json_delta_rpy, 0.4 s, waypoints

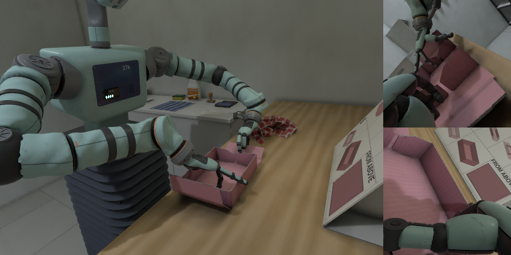R 493 -79 23, 8 2 -100, 87 49 8, 81, tips 82 -19 65, 18 56 105, 4 130 85. L 480 173 13, 3 -28 -96, -10 95 -28, 30, tips 13 -10 91, 13 -68 91, 5 -37 62. Base. Camera 746 -498 376, -54 77 -34, 83 55 -8

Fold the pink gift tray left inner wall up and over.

{"right": {"position": {"x": -1.0, "y": -0.1, "z": -7.0}, "rotation": {"roll": -1.1, "pitch": 0.6, "yaw": 0.3}, "thumb": {"thumb_x": -3.5, "thumb_y": -1.0, "thumb_z": 4.2}, "index": {"index_x": 0.0, "index_y": 0.2, "index_z": 0.0}, "middle": {"middle_x": 5.4, "middle_y": -7.9, "middle_z": 8.1}}, "left": {"position": {"x": 1.3, "y": -38.2, "z": 52.7}, "rotation": {"roll": 4.5, "pitch": 0.5, "yaw": 0.1}, "grip": 0.36, "thumb": {"thumb_x": 0.1, "thumb_y": 0.2, "thumb_z": -0.5}, "index": {"index_x": -0.2, "index_y": -0.3, "index_z": 0.2}, "middle": {"middle_x": 0.0, "middle_y": 0.3, "middle_z": 0.9}}, "base": {"forward": 0.0, "left": 0.1, "turn_left": 0.0}}
